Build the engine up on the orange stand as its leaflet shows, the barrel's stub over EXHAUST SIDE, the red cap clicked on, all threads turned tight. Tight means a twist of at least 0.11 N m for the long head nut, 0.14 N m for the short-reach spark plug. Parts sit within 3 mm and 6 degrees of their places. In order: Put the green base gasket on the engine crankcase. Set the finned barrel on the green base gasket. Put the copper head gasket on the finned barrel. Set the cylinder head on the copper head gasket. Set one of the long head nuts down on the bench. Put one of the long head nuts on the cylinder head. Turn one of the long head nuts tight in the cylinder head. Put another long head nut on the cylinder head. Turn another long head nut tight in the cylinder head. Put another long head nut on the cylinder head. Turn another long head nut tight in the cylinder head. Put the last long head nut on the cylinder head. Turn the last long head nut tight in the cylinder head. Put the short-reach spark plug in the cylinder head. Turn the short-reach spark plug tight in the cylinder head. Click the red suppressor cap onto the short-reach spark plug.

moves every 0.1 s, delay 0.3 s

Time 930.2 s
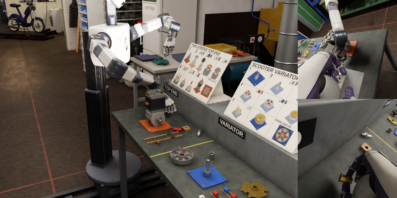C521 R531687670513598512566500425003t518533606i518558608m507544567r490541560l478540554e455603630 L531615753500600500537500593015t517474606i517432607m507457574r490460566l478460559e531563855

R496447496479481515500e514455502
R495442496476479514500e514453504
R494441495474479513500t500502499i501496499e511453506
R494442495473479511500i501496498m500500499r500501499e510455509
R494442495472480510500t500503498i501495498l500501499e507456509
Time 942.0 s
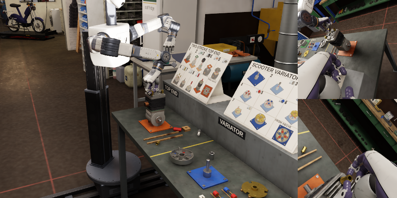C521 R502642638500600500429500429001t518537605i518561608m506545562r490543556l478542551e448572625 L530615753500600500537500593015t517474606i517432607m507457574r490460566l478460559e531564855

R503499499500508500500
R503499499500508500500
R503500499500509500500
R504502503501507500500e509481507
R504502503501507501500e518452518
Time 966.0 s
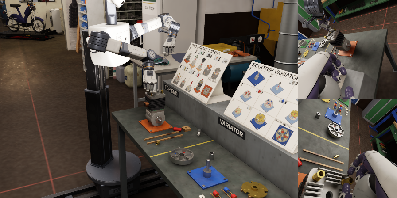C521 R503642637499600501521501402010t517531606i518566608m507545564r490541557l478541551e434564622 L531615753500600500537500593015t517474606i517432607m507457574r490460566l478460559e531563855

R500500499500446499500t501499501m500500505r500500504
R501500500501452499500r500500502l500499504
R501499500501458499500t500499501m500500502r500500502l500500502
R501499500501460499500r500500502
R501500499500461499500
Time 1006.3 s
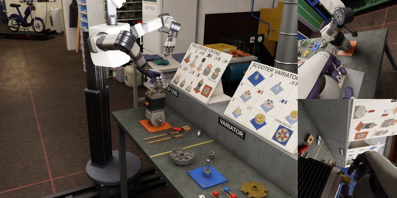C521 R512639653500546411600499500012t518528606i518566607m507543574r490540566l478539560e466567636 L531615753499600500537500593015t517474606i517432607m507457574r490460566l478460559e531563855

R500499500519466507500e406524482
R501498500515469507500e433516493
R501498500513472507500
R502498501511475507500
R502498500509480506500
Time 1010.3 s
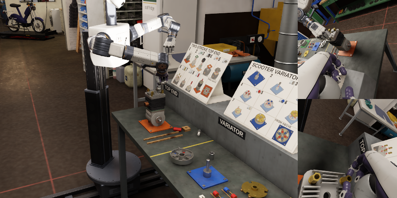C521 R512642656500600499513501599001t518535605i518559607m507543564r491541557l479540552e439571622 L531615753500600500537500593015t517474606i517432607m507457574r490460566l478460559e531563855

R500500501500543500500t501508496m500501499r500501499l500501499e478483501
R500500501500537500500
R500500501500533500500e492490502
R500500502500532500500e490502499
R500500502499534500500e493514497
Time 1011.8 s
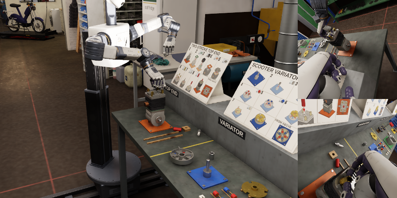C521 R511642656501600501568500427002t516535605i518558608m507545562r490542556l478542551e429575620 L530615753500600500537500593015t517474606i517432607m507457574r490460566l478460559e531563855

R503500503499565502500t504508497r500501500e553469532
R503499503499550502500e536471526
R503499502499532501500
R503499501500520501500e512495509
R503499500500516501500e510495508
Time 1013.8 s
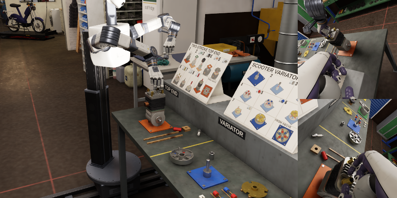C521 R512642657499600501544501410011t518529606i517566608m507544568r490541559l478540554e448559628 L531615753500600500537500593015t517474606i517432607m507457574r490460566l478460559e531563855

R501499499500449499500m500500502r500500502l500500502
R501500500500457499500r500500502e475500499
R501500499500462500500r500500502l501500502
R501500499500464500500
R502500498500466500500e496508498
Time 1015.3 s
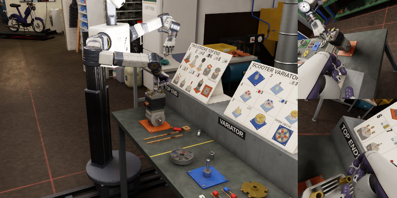C521 R512642656500600500536500593011t517529606i517566608m506543574r490541566l479539559e425582619 L531615753500600500537500593015t517474606i517432607m507457574r490460566l478460559e531563855

R500500502499432500500e555498522
R499500501498432500500t500504500i501494500e547491522
R499500500498432500500i501494499e540477522
R499499499498445501500i500499499e531472519
R500499498498470501500t500502500
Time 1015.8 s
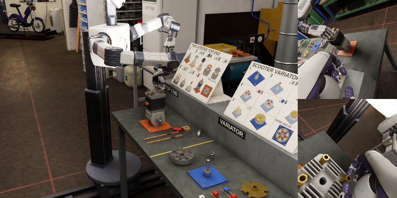C521 R512642657501600502432499573005t518533606i518561608m506543574r490541566l479539559e451584626 L531615753500600500537500593015t517474606i517432607m507457574r490460566l478460559e531563855

Rt500503500
Rt500504500
R500500498499499500500
Rt500499499i500497499
Rt501503497i501494497m500500498r500500498l500501498
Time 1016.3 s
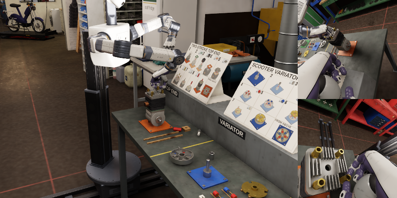C521 R512642657500600501403500522002t517535607i518561608m506544574r490541566l479539559e463577633 L531615753500600500537500593015t517474606i517432607m507457574r490460566l478460559e531563855

R501500500500504500500t502506495i502491495m500500497r500500497l501500497
R501500499500525500500t501508496i502491495m500500497l501501497
R502500499500549500500i502490495m500500497r500500497l501501497e479505487
R502500498500564500500m500500497r500500497
R501500498500567500500m500500497l500500498e459501479
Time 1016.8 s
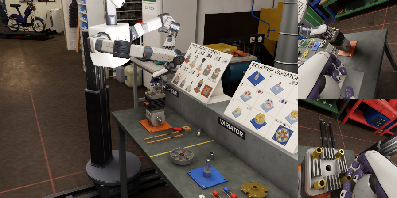C521 R512642657500600500403500525001t518536605i518560608m506544572r490541564l479539557e463576633 L531615753500600500537500593015t517474606i517432607m507457574r490460566l478460559e531563855

R501500498500567500500m500500497r500500497l500500498
R500500498500568500500m500500497l500500498e443499479
R500500499500568499500
R500499499500567499500i501492496m500500497r499501497l500501498e441493487
R499499500500561499500
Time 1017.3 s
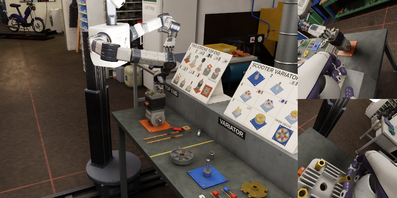C521 R512642657499600500472500596001t517536606i519559608m506544567r491540560l479540554e448578625 L531615753500600500537500593015t517474606i517432607m507457574r490460566l478460559e531563855

R499499500500555499500e457488496
R500499501500550499500m500501498r500501499l500501499
R500500501500544499500e476484500
R499500502500540499500
R500500502500537500500e490499500
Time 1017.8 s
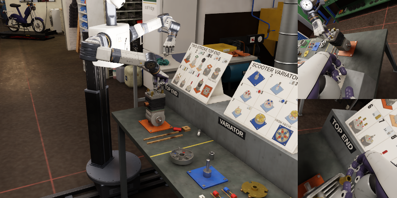C521 R512642656499600499567501574001t517535606i519559608m506544564r490541557l478541551e423576619 L531615753500600500537500593015t517474606i517432607m507457574r490460566l478460559e531563855

R500500503500538500500e494511499
R500500503500540500500
R500499503500540499500t503509496r500501499
R501499503499543499500
R501499503499548500500
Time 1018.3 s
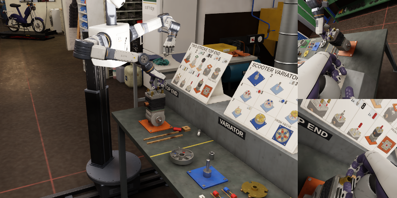C521 R511642655499600500599501516002t516535606i519559608m506545563r490542556l478542551e415573619 L531615753500600500537500593015t517474606i517432607m507457574r490460566l478460559e531563855

R501499503499554500500e546495504
R502500503499560500500
R502499504499565500500e570494515
R503499504499567500500e568499518
R503499503499567501500e564498523
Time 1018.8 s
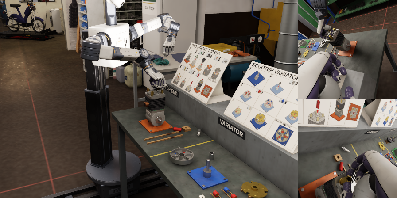C521 R511642655500600501581501441002t516535606i519559608m506545563r490543556l478542551e424575619 L530615753500600500537500593015t517474606i517432607m507457574r490460566l478460559e531563855

R503500503499567502500e559486528
R504500503499564502500t504509496e551470531
R504499502499548501500e535472525
R504499501499530500500e519485515
R503499500500518500500e511493509
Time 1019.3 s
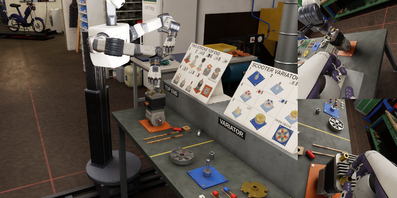C521 R510642656500600501484501401002t516535606i519559608m506545563r490543556l478542551e453572628 L530615753500600500537500593015t517474606i517432607m507457574r490460566l478460559e531563855

R503499500500515500500e509492508
R504499500500514500500
R504499500500514500500e506495506
R503500502501513501500e510481514
R503500501501514501500e516454530
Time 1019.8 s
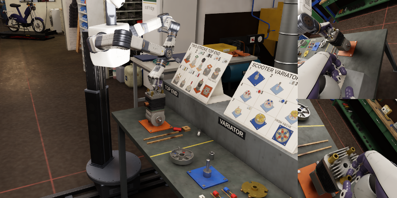C521 R511642657500600500442500419001t518536606i518560608m506545563r490543556l478542551e463564635 L530615753500600500537500593015t517474606i517432607m507457574r490460566l478460559e531563855

R503499500500514500500t502506497e516450535
R503499498499494499500t500503499i500496498e504473516
R502499498500464500500t500499500i500501500e487501489
R502500497501441500500t499497501i500502500e474515472
R501500497501433500500t499494501i500504499e463521464
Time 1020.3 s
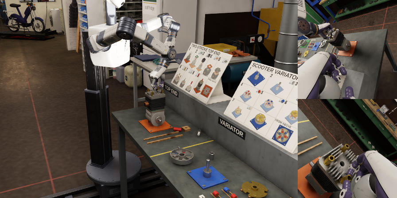C521 R511642657500600500425500433001t519537606i518560608m506545563r490543556l478542551e469551644 L531615753500600500537500593015t517474606i517432607m507457574r490460566l478460559e531563855

R501500498500432499500t500493500i500504499m500499504r500499502l500499501e455522463
R500499500499432499500t499494500m500498507r500498506l501498505e445525462
R500499501499433499500t500497500i500501500m500498508r500499505l500499504e437526465
R499500500500432500500m500500506r500499503l500499503
R500500498500435499500m500501505r500500502l501498503
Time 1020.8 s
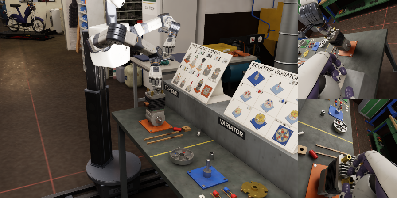C521 R512642656500600501513501401009t518531606i518566608m506544565r490542557l478541551e456556633 L531615753500600500537500593015t517474606i517432607m507457574r490460566l478460559e531563855

R500500498500439499500r500500502l501498503
R501500499500445499500r500500502
R501500500500453499500m500500501r500500502l500500502
R501499500500460499500r500500502
R501500500501464499500r500500502e488496500
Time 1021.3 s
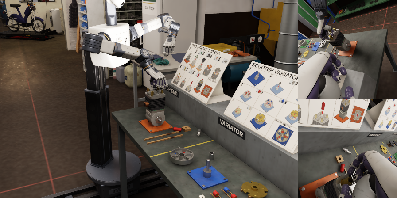C521 R511642656499600500593501463011t518529606i518566608m506543574r490541563l479538557e426566621 L530615753500600500537500593015t517474606i517432607m507457574r490460566l478460559e531563855

R501500499501465499500l500501501e494498500
R501500499500466500500r500499501e498510498
R501500499500466500500e501521497
R501500500500466500500e505525497
R501500500501462500500e509528497
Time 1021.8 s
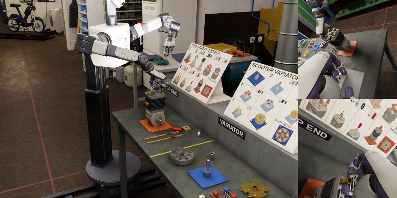C521 R512642656500600500596500527011t518529606i518566608m506543574r490541565l479539559e417567620 L531615753500600500537500593015t517474606i517432607m507457574r490460566l478460559e531563855

R501500501500455500500e520533498
R501500501500448500500
R501501501500441500500
R501500501501437500500
R501500502501433500500
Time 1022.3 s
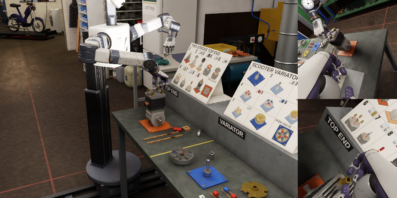C521 R512642656500600499561501579011t518529606i518566608m506543574r490540566l479539559e420579619 L531615753500600500537500593015t517474606i517432607m507457574r490460566l478460559e531563855

R501499502500433500500t500505500i500495500e560502518
R500500502499432500500
R499500501498433500500i500495500e549493521
R499500501498432500500i501495500e543484522
R500498500498437500500t500496500i501495500e536471521
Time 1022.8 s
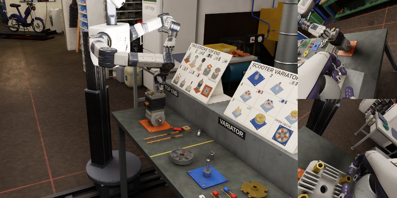C521 R512642657501600501460499592008t518531606i518564608m506543574r490540566l479539559e444585623 L531615753500600500537500593015t517474606i517432607m507457574r490460566l478460559e531563855

R500498499498457501500t500498499i500498499
R500499498498481501500t500502498i500495497m500500498r500501498l500500499
Rt500508497i501492495m500500497r500500497l501500497
Rt501508497i502492495m500500497
Rt501507497i502490495m500500497r500500497
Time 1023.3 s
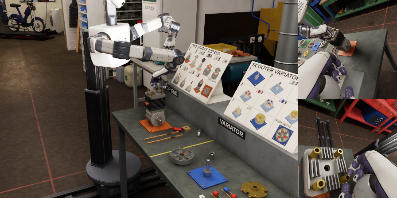C521 R512642658500600501403499523006t518531606i518560609m506543574r490540566l479539559e462578632 L531615754500600500537500593015t517474606i517432607m507457574r490460566l478460559e531563855

R502500498499513499500m500500497r500500497l501500498e497496498
R502500497499537499500m500500497l500500498
R502500497499557499500m500500497r500500497l500500498
R502500496499567500500m500500497l500500498e464503480
R501500497500568500500m500500497r500501497l500501498e454501478
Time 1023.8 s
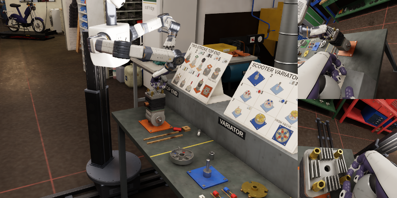C521 R512642658500600501405500532001t518535605i518559608m506543569r490540561l479539556e463577632 L531615753500600500537500593015t517474606i517432607m507457574r490460566l478460559e531563855

R501500497500569500500
R500500497500569500500t501507497m500501497l500501498e440500480
R499500498500568500500r499501499
R499500499500565499500e442493489
R498500500500558499500
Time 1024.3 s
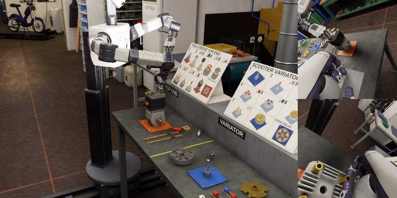C521 R513642657500600500483500599001t518535605i518558608m506544565r491541558l479540553e445579624 L531615753500600500537500593015t517474606i517432607m507457574r490460566l478460559e531563855

R498500500500553499500r500501499l500501499e463484498
R498500501500548500500
R499500502500542500500
R499500503500539499500
R499500503500538499500e491502500
